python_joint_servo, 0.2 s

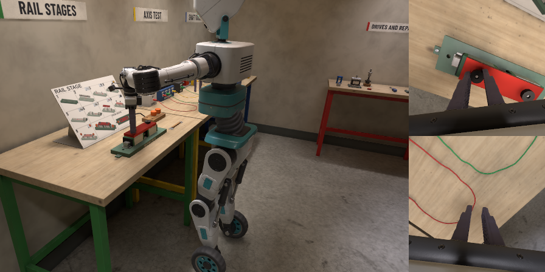R joints 97 78 -101 107 90 -85 -101, 404 -414 122, 0 0 -100, -77 -64 0, 22. L joints 66 82 -75 125 83 -85 -101, 339 357 91, 0 0 -100, 59 -81 0, 27. Torso joints 395. Base. Camera -499 1332 588, 40 -83 -38, -89 -45 5
right.servo_j([1.689, 1.363, -1.765, 1.865, 1.573, -1.491, -1.760])
right.gripper.move(0.022)
left.servo_j([1.158, 1.439, -1.312, 2.186, 1.444, -1.477, -1.765])
left.gripper.move(0.027)
torso.move(0.395)
base.move(0.000, 0.000, 0.000)

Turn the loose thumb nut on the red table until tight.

left.servo_j([1.158, 1.439, -1.312, 2.187, 1.444, -1.477, -1.782])
left.gripper.move(0.040)
